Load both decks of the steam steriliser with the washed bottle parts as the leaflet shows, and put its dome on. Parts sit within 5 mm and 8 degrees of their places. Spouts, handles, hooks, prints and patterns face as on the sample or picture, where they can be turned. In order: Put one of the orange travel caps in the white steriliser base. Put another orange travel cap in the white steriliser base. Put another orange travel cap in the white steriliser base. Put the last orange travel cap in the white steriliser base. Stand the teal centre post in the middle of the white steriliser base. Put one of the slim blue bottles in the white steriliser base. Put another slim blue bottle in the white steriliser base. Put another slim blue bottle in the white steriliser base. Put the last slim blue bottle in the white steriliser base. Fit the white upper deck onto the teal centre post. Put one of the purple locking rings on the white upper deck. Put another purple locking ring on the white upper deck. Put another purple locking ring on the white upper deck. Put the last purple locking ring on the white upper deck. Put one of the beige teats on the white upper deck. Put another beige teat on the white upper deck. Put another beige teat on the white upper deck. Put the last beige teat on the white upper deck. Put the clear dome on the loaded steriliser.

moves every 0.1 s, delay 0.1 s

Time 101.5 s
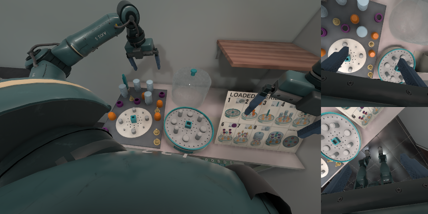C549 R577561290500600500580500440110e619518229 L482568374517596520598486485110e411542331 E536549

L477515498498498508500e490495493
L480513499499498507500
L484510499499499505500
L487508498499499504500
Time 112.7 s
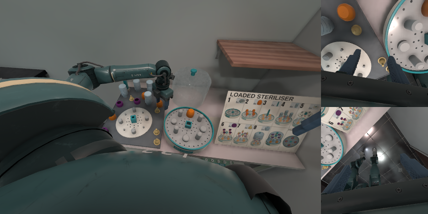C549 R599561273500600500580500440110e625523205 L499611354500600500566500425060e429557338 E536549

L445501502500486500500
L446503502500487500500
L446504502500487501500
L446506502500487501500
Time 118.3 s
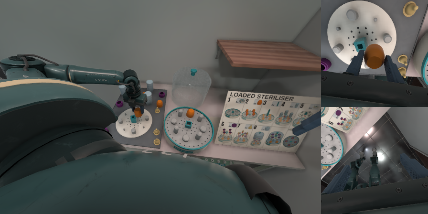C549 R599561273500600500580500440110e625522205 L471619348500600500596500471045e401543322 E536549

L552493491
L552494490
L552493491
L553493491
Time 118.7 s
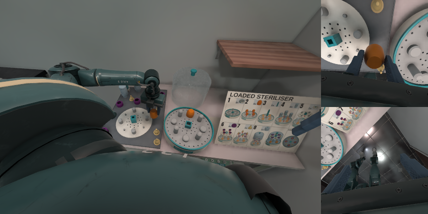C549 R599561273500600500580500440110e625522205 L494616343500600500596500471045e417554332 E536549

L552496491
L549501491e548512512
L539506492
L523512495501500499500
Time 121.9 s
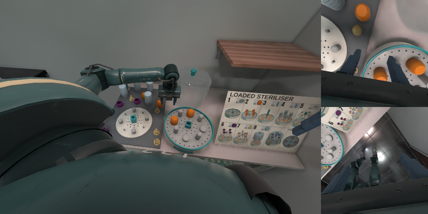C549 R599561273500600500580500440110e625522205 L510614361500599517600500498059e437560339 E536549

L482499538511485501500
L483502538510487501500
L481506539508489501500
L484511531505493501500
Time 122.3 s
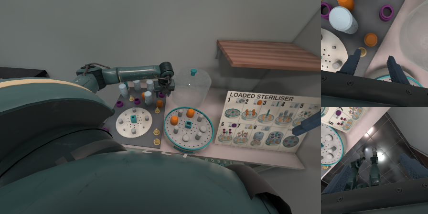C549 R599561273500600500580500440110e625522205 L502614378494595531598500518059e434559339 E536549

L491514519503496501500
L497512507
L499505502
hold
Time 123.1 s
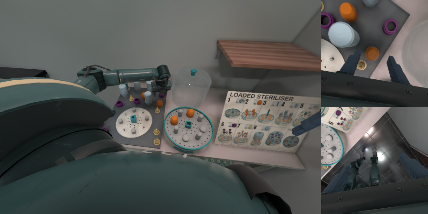C549 R599561273500600500580500440110e625522205 L498621385492594534597500523059e434561338 E536549

L499535499e504509498
L500535499
L500529500
L500521500
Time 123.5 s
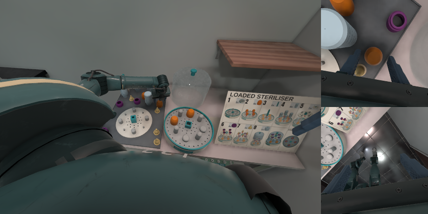C549 R599561273500600500580500440110e625522205 L498634385492594534597500523059e435564337 E536549

L500513500
L500507500
hold
hold
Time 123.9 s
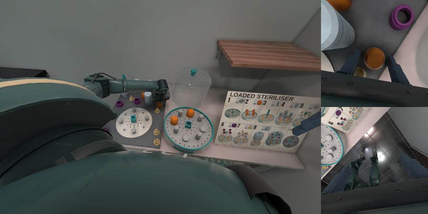C549 R599561273500600500580500440110e625522205 L498640385492594534597500523059e436567337 E536549

hold
L500500500500500500481
hold
hold
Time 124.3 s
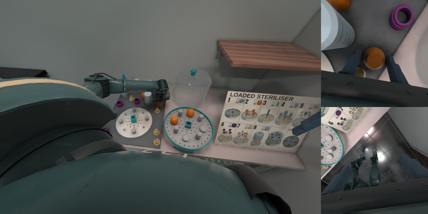C549 R599561273500600500580500440110e625522205 L498639385493594534597500523051e437567337 E536549

hold
hold
hold
L500495500
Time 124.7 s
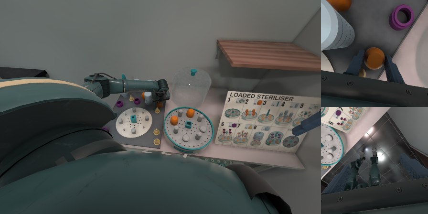C549 R599561273500600500580500440110e625522205 L498640385492594534597500523045e437567337 E536549

L500488500
L503477495500502500500
L507466487500504500500
L511462478500508500500
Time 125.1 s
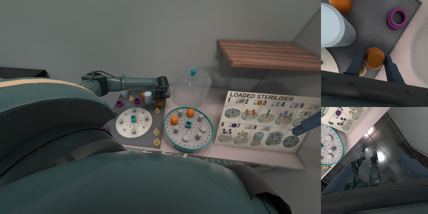C549 R599561273500600500580500440110e625522205 L499632384493594534598499521045e435565337 E536549

L515466470500513500500
L519472464499517500500
L520476463499518500500
L520480463500518500500
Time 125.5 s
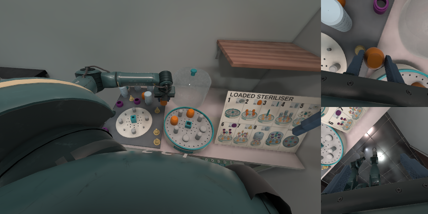C549 R599561273500600500580500440110e625522205 L506618370501594535600499500045e432561338 E536549

L522483462500518500500
L525486463499518500500e514498505
L529487464499519500500
R500500500 L533490466500519500500
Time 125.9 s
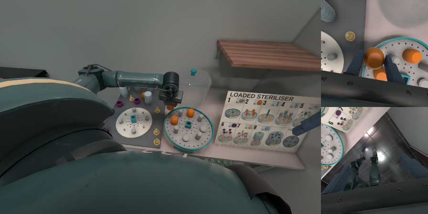C549 R599561273500600500580500440110e625522205 L516611354510594533596500473045e435560339 E536549

L535494469500518500500
L538497471500518500500
L539501474500518500500
L542504476500518500500
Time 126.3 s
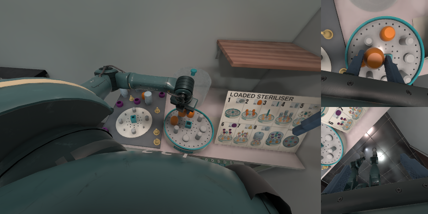C549 R599561273500600500580500440110e625522205 L532608340518594530585500447045e448562341 E536549

L545505478500517499500
L546509478500514499500e541504496
L543514480500508500500
L535517484500504500500
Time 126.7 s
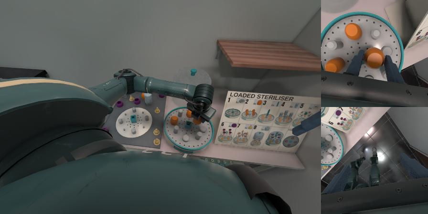C549 R599561273500600500580500440110e625522205 L552612330524594525570501429045e465564340 E536549

L520518490
L508513496
L502506499500500499500
hold
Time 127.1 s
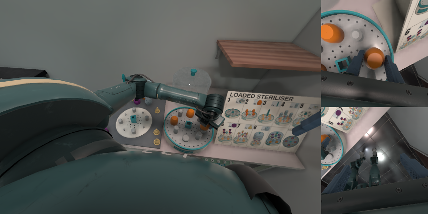C549 R599561273500600500580500440110e625522205 L560618327525594524569501428045e475568337 E536549

hold
hold
hold
hold
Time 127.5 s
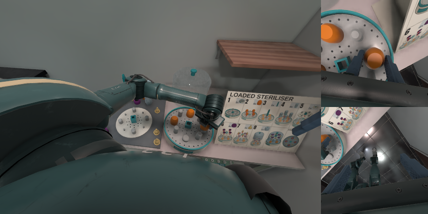C549 R599561273500600500580500440110e625522205 L560618327525594524569500427045e475568337 E536549

L499499501
hold
hold
hold
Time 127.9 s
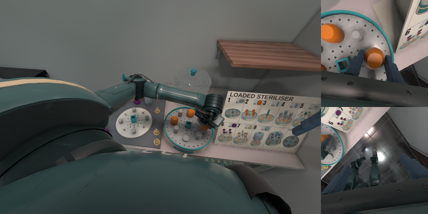C549 R599561273500600500580500440110e625522205 L559618327525594524569500427045e474568337 E536549

L501509500499500500500
L502518499
L501520499
L500516500
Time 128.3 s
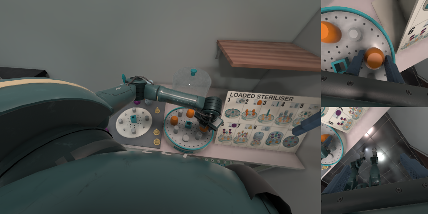C549 R599561273500600500580500440110e625522205 L560623327525594524569500428045e475570336 E536549

L500510500
hold
hold
L500500500500500500515
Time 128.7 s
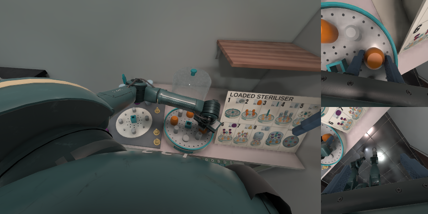C549 R599561273500600500580500440110e625522205 L560626327525594524569500427045e475572335 E536549

hold
hold
hold
L500499500
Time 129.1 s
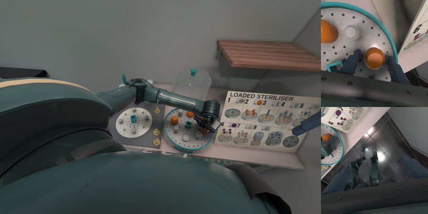C549 R599561273500600500580500440110e625522205 L560626327525594524569500427060e474572335 E536549

L500492500
L498483502
L490476510500499501500
L480474518499497501500
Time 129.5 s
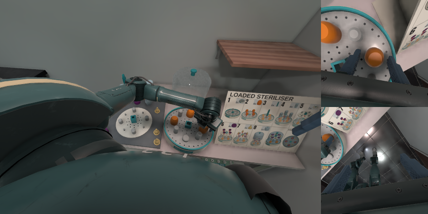C549 R599561273500600500580500440110e625522205 L559621327525594524569500428060e474570336 E536549

L469477528498494501500
L462484533498491502500
L460488536497487503500
L460489536496484504500
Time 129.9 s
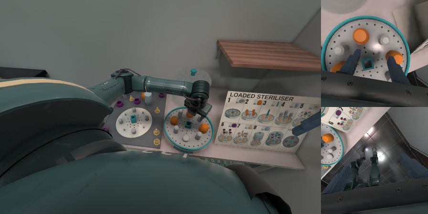C549 R599561273500600500580500440110e625522205 L545612340520595524577500436060e462564340 E536549

L460491535496484504500
L459492535496483503500
L459493535495483503500
L458494536495483503500
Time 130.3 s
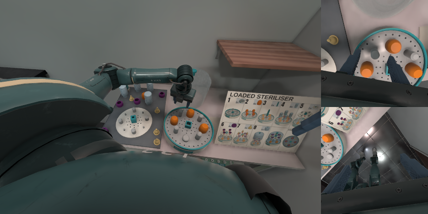C549 R599561273500600500580500440110e625522205 L527608355510597521590500457060e448560342 E536549

L460497535495484502500e474488498
L459499536495483502500
L459500535495483502500
L459502535495483501500
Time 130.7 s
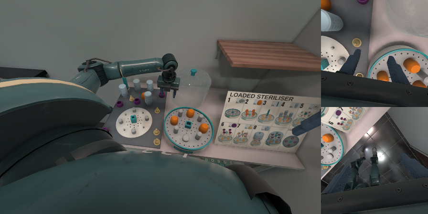C549 R599561273500600500580500440110e625522205 L509607371503599514598500482060e437556341 E536549

L461505535495484500500
L461507535495484501500
L460509535495484501500
L461511534496484500500
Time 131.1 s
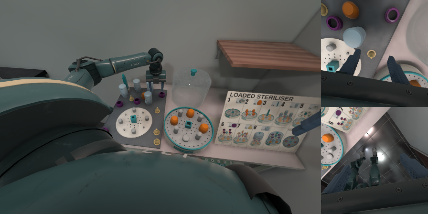C549 R599561273500600500580500440110e625522205 L491609386500600506600500506060e430554339 E536549

L462515533497487499500
L464520532497490499500
L469528528498493500500
L476534522
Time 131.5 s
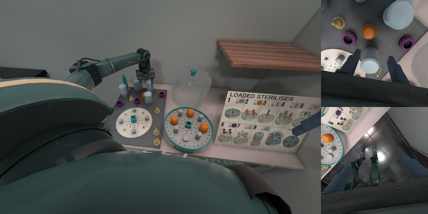C549 R599561273500600500580500440110e625522205 L474617400501600500597499525060e431555339 E536549

L486531513
L495522505501500500500
L499512501
hold
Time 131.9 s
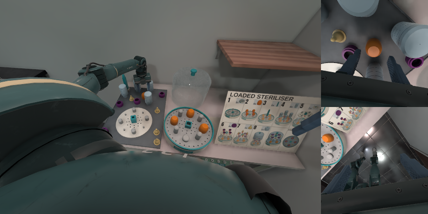C549 R599561273500600500580500440110e625522205 L469629405501600500596499527060e435559339 E536549

hold
hold
L499505500
L499512500
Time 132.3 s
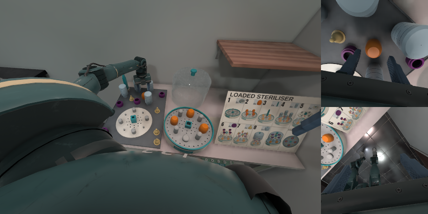C549 R599561273500600500580500440110e625522205 L469629405500600500596499526060e435560339 E536549

L499518499500500501500
L500522499
L500519500
L500513500
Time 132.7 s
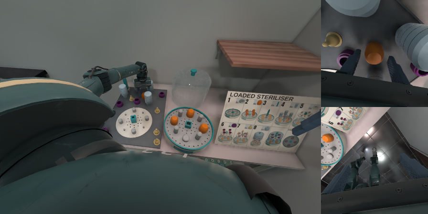C549 R599561273500600500580500440110e625522205 L469637405500600500596500527060e438562339 E536549

L500506500
L500502500
hold
hold
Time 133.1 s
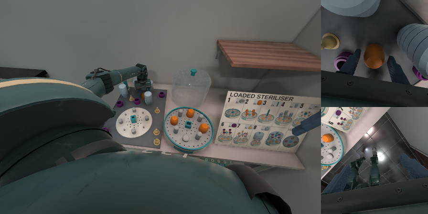C549 R599561273500600500580500440110e625522205 L469640405500600500596500526060e440564339 E536549

L500500500500500500481
hold
hold
hold
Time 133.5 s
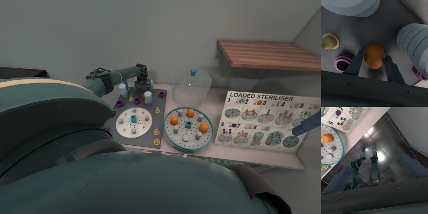C549 R599561273500600500580500440110e625522205 L469640405500600500596500526046e440564339 E536549

L500498500
L500491500500500500495
L500482500
L501468500
